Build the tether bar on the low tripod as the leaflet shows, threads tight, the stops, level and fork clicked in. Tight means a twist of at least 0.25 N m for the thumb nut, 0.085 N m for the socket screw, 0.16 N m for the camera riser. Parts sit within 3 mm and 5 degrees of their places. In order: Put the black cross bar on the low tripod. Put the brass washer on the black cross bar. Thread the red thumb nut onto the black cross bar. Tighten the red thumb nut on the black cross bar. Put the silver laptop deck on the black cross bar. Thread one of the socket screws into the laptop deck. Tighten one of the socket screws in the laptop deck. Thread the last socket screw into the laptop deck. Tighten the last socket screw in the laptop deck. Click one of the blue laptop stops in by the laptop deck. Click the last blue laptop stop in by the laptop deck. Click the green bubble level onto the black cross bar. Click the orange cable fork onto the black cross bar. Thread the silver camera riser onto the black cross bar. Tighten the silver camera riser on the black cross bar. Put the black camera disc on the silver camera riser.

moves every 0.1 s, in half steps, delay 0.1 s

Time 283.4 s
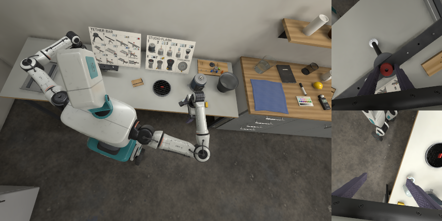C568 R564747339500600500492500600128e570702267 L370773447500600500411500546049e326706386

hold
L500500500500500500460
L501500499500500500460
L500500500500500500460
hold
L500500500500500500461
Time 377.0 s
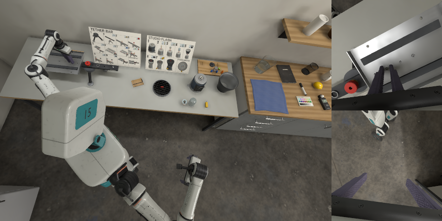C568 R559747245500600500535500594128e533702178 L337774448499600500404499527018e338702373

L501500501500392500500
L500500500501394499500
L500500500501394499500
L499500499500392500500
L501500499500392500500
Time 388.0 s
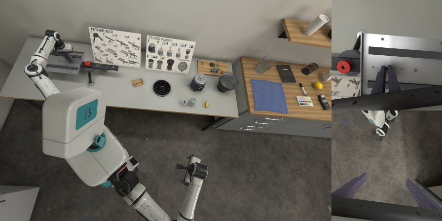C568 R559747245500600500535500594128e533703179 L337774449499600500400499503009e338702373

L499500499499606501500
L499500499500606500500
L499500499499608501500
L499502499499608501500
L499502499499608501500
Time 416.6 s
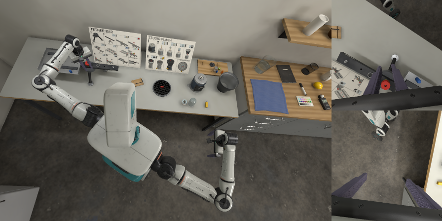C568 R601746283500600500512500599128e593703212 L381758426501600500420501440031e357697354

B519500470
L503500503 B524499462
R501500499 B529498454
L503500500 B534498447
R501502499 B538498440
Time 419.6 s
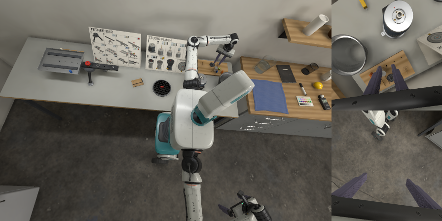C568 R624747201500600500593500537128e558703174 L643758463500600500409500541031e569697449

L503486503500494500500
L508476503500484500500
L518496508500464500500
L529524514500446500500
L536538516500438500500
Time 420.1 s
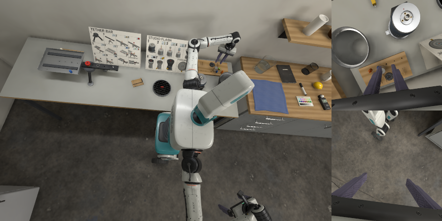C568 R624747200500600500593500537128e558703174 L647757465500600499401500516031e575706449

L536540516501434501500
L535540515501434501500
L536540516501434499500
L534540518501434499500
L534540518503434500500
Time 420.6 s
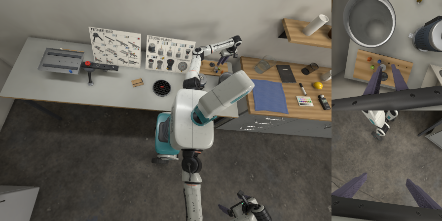C568 R624746201500600500593500537128e558703174 L656767468500600499408500460031e586718446

L537544518503434500500
L536550516501438499500
L528564513501452499500
L516576509501468499500
L508568506501484499500
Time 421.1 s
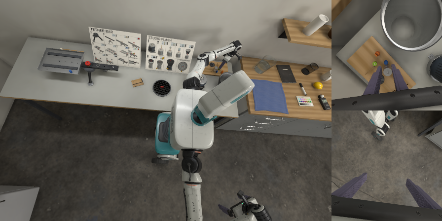C568 R624747201500600500593500537128e558703174 L664782472500600499442499418031e597725440

L503548503
L500524500
L500508500500500500500
hold
hold
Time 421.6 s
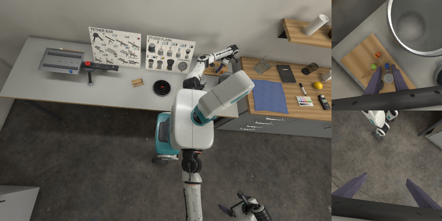C568 R624746201500600500593500537128e558703174 L665791473500600500446500416031e598729438

hold
hold
hold
L497498500
hold
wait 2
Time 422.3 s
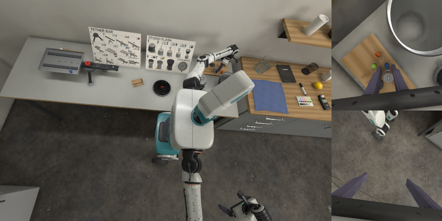C568 R624746201500600500593500537128e558703174 L664791473500600500446500416031e598729438

L501514499
L501530499
L501538499
L500536500
L501532499
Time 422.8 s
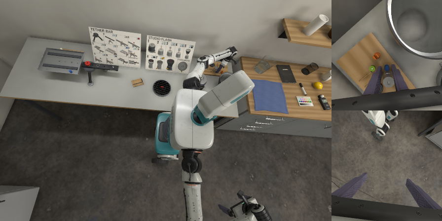C568 R624746201500600500593500537128e558703174 L665798472500600500446500416031e598731437

L500526500
L500514500
L500504500
hold
L500500500500500500469
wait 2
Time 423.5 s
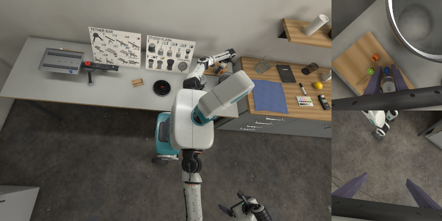C568 R624747201500600500593500537128e558703174 L665802472500600500446500416031e599732436

hold
hold
hold
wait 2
L500478500
L500454500500502500500
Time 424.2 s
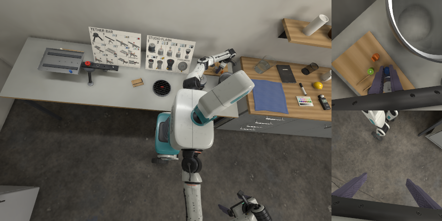C568 R624747201500600500593500537128e558703174 L665801472500600500446500416016e599732436

L495430497500512500500e485470519
L488416489500524500500
L480422483500542500500
L472438477499560501500
L469450474499566501500
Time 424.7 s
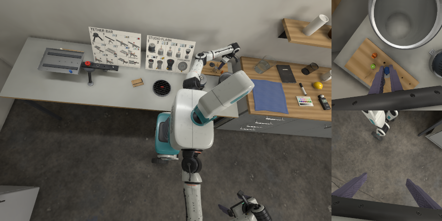C568 R624747201500600500593500537128e558703174 L662782470501600501427501432016e593726441

L470454473499566501500
L469454474499566501500
L469456474499566501500
L470458476499564501500
L474460477497558503500
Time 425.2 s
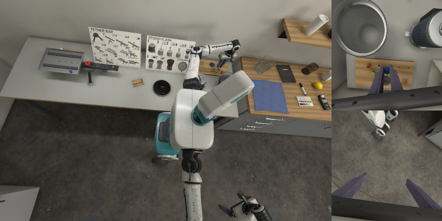C568 R624746201500600500593500537128e558703174 L653769463500600501401501489016e581717447

L480468480499546501500
L485480486499532501500
L492490494499516501500
hold
hold
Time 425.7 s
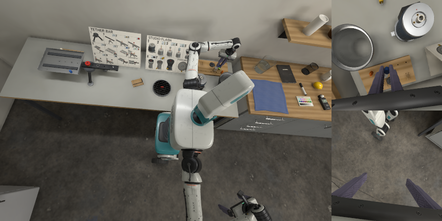C568 R624746201500600500593500537128e558703174 L649763459499600500402499520016e576709449

hold
B496500503
B489500509
B482500516
B475499523
L497498503 B468499529
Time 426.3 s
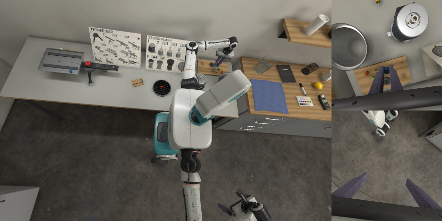C568 R623747204500600500591500541128e557703175 L638763463499600500401499517016e563709450

R500500500 B461499534
B455499539
B450498544
R500500500 B446497548
R500500500 L499500499 B441497552
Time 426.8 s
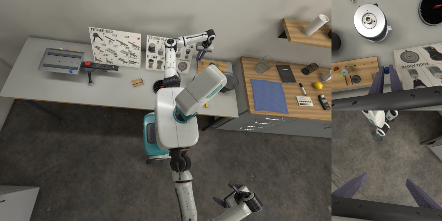C568 R614747216500600500584500554128e553703178 L591763474499600500400499502016e515709450

B437497556
L497500500 B434497559
B432496561
R500500500 B431496562
L499498499 B430496562
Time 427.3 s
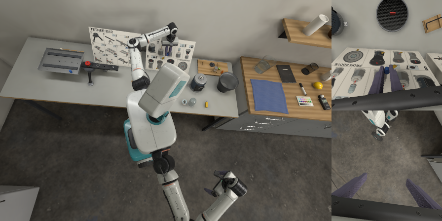C568 R598746231500600500570500571128e547703180 L517763478500600500402500480016e447708437

B430496562
B431496562
B432496561
B434496558
B437496555
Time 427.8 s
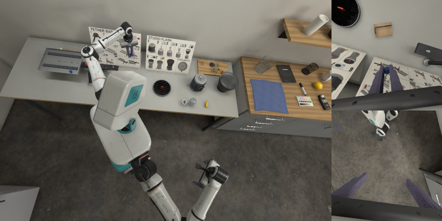C568 R578746243500600500551500586128e540703181 L441763463500600500410500457016e383708407

B442497552
B446498549
B451498544
B456498539
R501502499 L503500500 B462499534
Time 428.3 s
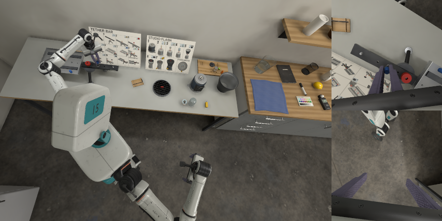C568 R560746248500600500534500594128e535703181 L384763439500600500419500441016e340708375

B469500528
B476500522
R503500500 B483500515
R503500497 L506500500 B490500509
hold
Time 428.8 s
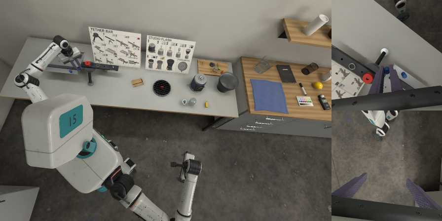C568 R551746249500600500526500597128e533703181 L360763425500600500425500434016e324708361

hold
hold
hold
hold
Re497490497 L476498500500508500500e487454488
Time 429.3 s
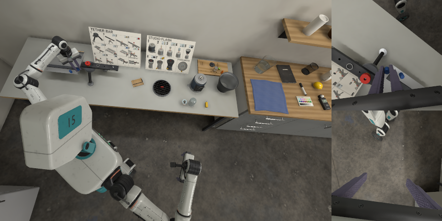C568 R551746249500600500526500597128e532703181 L359763424500600500425499434016e324709360

L448498501500518500500e477420477
L422498502500528500500e480410472
L405498501500534500500e485426471
L395494502501536499500
L391494503501536499500
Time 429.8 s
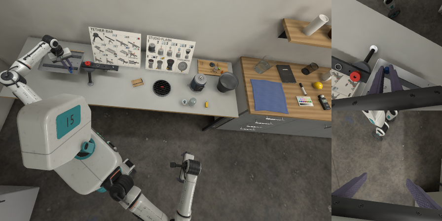C568 R551747249500600500526500597128e532702180 L343763425499600499413499450016e319692354

L389494502500538500500
L392496502499538501500
L392496502500538503500
L395500502500538503500
L401510503500536503500
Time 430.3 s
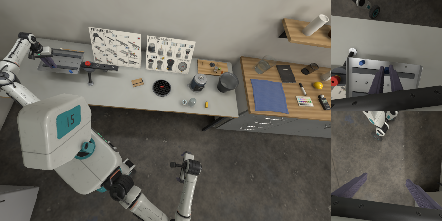C568 R551746249500600500526500597128e532702180 L310761426501600500401500487016e318691352

L416524502500530503500
L450538501500518503500
L483542499
L500526500
L503508500500500500500
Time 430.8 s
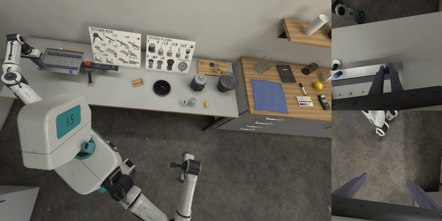C568 R551746249500600500526500597128e532702180 L295768426500600500400500505016e320697355

hold
hold
hold
hold
L501502501
L503502503
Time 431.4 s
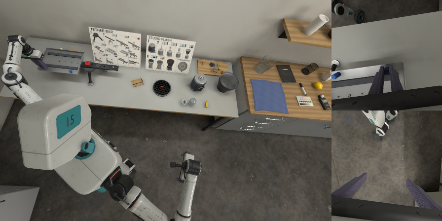C568 R551746249500600500526500597128e532702180 L296769427500600500400500505016e320698356

hold
hold
hold
L501510499
L501520499
L500522500
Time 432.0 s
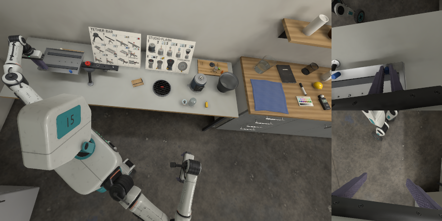C568 R551746249500600500526500597128e532702180 L296770427500600500400500505016e320698356

L500520500
L501522501
L501522501
L501524501
L503522500
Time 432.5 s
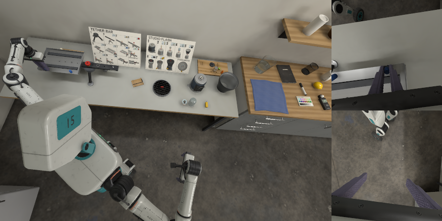C568 R551747249500600500526500597128e532702180 L296773427500600501400499504016e320699356

L503508500
L503496500
L503494500
hold
hold
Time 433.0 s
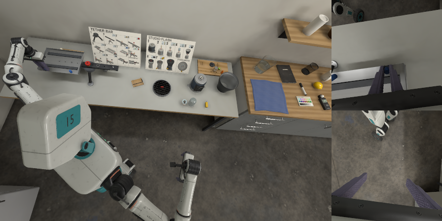C568 R551746249500600500526500597128e532702180 L296773427500600500400500505016e320699356

L501498499
hold
hold
hold
L500500500
hold
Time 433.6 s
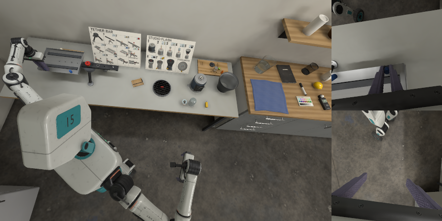C568 R551746249500600500526500597128e532702180 L296773427500600500400500505016e320699356

hold
hold
L500500500500500500512
hold
hold
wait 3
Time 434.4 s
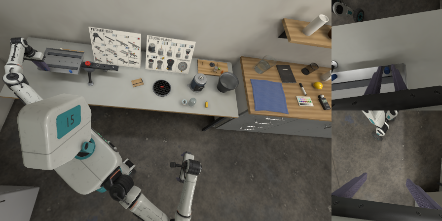C568 R551746249500600500526500597128e532702180 L296773427500600500400500505028e320699356

L500494500
L503470500
L511450501
L544450498500496500500
L577462493500492500503
L594476489500490500500
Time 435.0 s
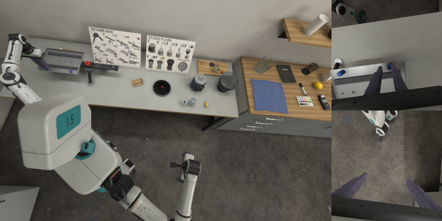C568 R551746249500600500526500597128e532702180 L303764426499600500400499503028e318691352

L603484486499490499500
L607488488500490497500
L605488489500490497500
L603488489500490497500
L596490490499492499503
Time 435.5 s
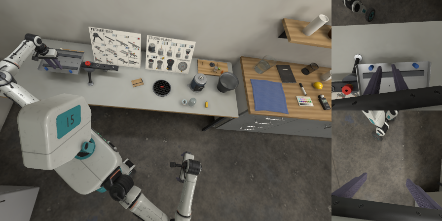C568 R551746249500600500526500597128e532702180 L331759423499600500400499493031e317685349

L574492493499494499500
L550494496500496497500
L526498499
L507500499
hold
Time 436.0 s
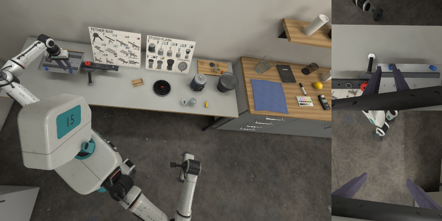C568 R551746249500600500526500597128e532702180 L345758421500600500401500489034e318687351

hold
hold
hold
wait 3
B504500496
B511500489
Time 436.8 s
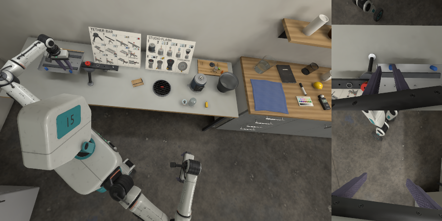C568 R551746249500600500526500597128e532702180 L345758421500600500401500489034e319687352

B520500482
B527499475
B533499469
R501502499 L503500500 B540499463
B546498457
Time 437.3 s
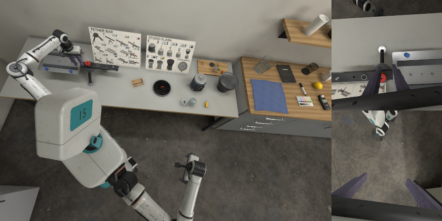C568 R558746247500600500533500594128e534702180 L366758434500600500400500497034e333687367

B551498451
R501500499 L503500500 B556497447
B560497443
B564496440
B566496437
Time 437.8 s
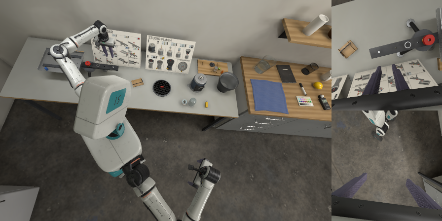C568 R575746240500600500551500586128e538702179 L422758461500600500401500516034e377687401

B568496436
B570496434
B570496434
L503500500 B570496434
R499502499 B569496435
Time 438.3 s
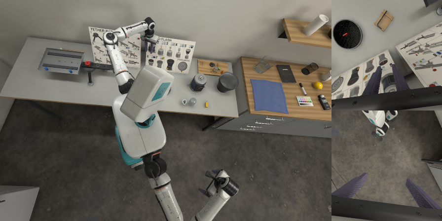C568 R596746226500600500572500569128e544702176 L509758480500600500409500542034e457688436

B567496437
B563496440
B560496443
B556497447
B551498451
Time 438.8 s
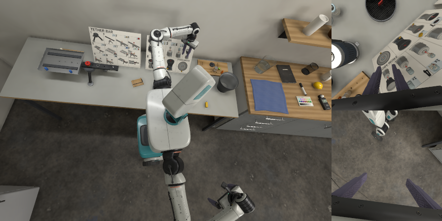C568 R610746209500600500586500550128e548702173 L585758476500600500422500562034e522688446

B546498457
L497498500 B540499463
R500500500 L497498500 B533499469
B526499475
B519500481
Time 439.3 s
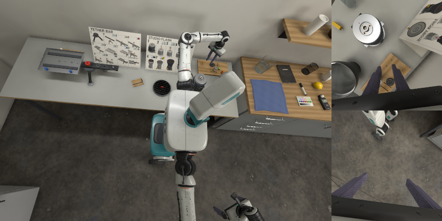C568 R616747198500600500592500538128e550702171 L629758466500600500431500572034e556688445

L499498501 B512500488
R500498503 L497500503500498500500 B506500496
B509500507
B522501519
B538501531
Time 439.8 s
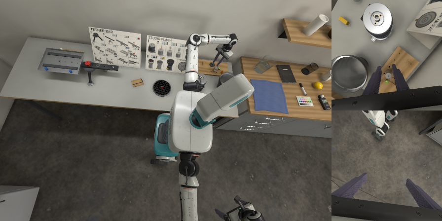C568 R621746196501600500593499536128e558702170 L639757463500600500432500573034e568687444

L504504502 B549502540
R506502500 B554502544
B553502542
B545501537
B533501527
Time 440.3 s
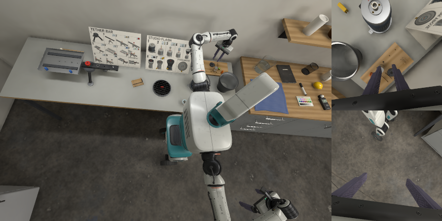C568 R662746207500600500587500548128e599702172 L642758474500600500423500563034e573687445

B518501515
R495498497 L499498499
hold
hold
hold
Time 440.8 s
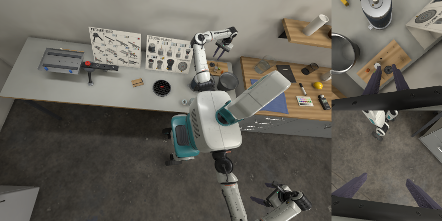C568 R676746212500600500585500553128e615702175 L643758479500600500419500559034e575687446

R501500501
hold
hold
hold
L518516503500486500500
L538534507500470500500
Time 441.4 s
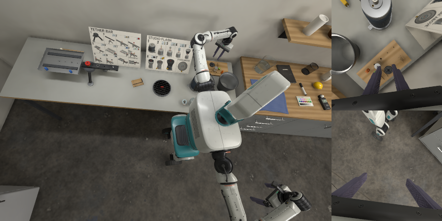C568 R676746212500600500585500553128e615702175 L642758479500600500419500559034e575687446

L553554512500456500500
L563566514500446500500e569638508
L571572514500440500500
L580570512503438500500
L576572510503438500500
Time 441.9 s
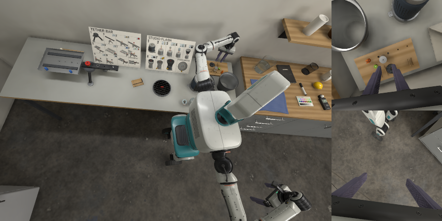C568 R676746213500600500585500553128e615702175 L657772481500600499402500520034e591715448

L572568511503444500500
L548560509503464500500
L521548505504484499500
L505526506
hold
